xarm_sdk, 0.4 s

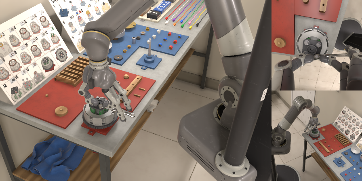R 425 293 109, 0 2 -100, -81 -58 -1, 16, tips 0 -21 159, 30 99 174, 0 18 161, -30 99 174. Base. Camera -366 689 862, 65 -45 -61, -57 -82 1
arm.set_servo_cartesian([425.3, 293.5, 109.5, -179.4, 0.9, -54.4])
arm.set_gripper_position(89)
arm.move_thumb(0.0, -21.1, 158.8)
arm.move_index(30.3, 98.8, 173.9)
arm.move_middle(0.0, 18.2, 161.0)
arm.move_ring(-30.3, 99.5, 173.8)
base.move(0.0, 0.0, 0.0)

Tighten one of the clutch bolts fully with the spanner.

arm.set_servo_cartesian([426.6, 292.9, 116.9, -174.6, -0.3, -52.0])
arm.set_gripper_position(83)
arm.move_thumb(0.0, -20.5, 157.9)
arm.move_index(30.3, 121.8, 159.7)
arm.move_middle(0.0, 18.1, 160.0)
arm.move_ring(-30.3, 122.2, 159.0)
